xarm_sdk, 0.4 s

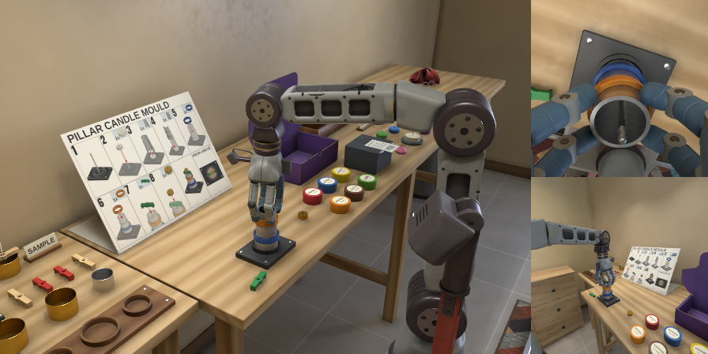R 653 128 108, 1 0 -100, 34 -94 1, 31, tips 18 -24 147, 18 23 146, -18 23 145, -18 -24 146. Base. Camera 55 976 695, 52 -74 -43, -82 -58 0
arm.set_servo_cartesian([652.8, 128.1, 108.4, 179.6, -0.5, 19.6])
arm.set_gripper_position(212)
arm.move_thumb(18.4, -24.2, 146.6)
arm.move_index(18.4, 23.3, 145.9)
arm.move_middle(-18.4, 23.1, 145.2)
arm.move_ring(-18.4, -24.4, 146.1)
base.move(0.0, 0.0, 0.0)

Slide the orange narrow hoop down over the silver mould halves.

arm.set_servo_cartesian([652.3, 128.9, 94.5, 180.1, -0.3, 19.6])
arm.set_gripper_position(101)
arm.move_thumb(18.1, -18.5, 144.4)
arm.move_index(18.4, 16.1, 144.3)
arm.move_middle(-18.4, 17.0, 143.9)
arm.move_ring(-18.4, -16.6, 144.1)
base.move(0.0, 0.2, 0.0)
